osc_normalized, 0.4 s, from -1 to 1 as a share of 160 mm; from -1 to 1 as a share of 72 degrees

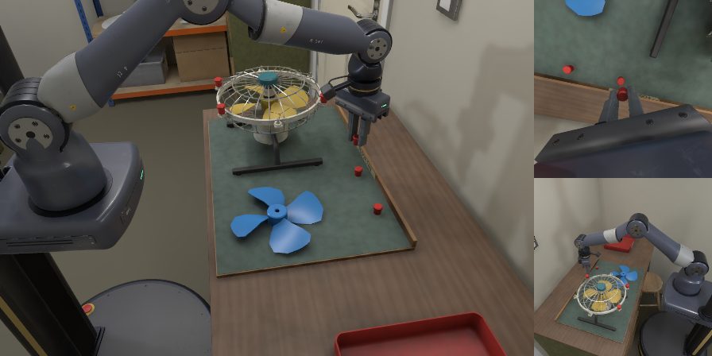R 674 132 939, 0 0 -100, -60 80 0, 18. Base. Camera 474 -633 1465, -1 77 -64, 100 -2 -4

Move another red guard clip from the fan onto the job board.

[0.092, -0.244, -0.404, 0.000, 0.004, -0.006, 0.99, 0.000, 0.000, 0.000]
